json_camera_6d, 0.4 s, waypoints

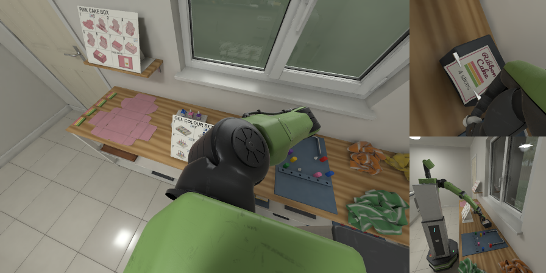R 463 21 879, 28 69 67, -20 -64 74, 1, tips 15 35 124, 16 58 126, 7 44 66, -10 42 58. Base. Head -72 56. Camera 1604, 0 -56 -83
{"arm": {"position": [0.463, 0.021, 0.879], "rotation": [-0.939, 0.341, 0.042, -0.198, -0.637, 0.745], "gripper": 0.001, "thumb": [0.015, 0.035, 0.124], "index": [0.016, 0.058, 0.126], "middle": [0.007, 0.044, 0.066], "ring": [-0.010, 0.042, 0.058]}, "base": [0.000, 0.000, 0.000], "head": [-1.257, 0.977]}

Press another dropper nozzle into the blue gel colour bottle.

{"arm": {"position": [0.355, -0.069, 0.916], "rotation": [-0.753, 0.630, -0.192, -0.599, -0.534, 0.596], "gripper": 0.000, "thumb": [0.016, 0.040, 0.123], "index": [0.017, 0.053, 0.124], "middle": [0.007, 0.044, 0.065], "ring": [-0.010, 0.042, 0.059]}, "base": [0.000, 0.000, 0.001], "head": [-1.256, 0.977]}
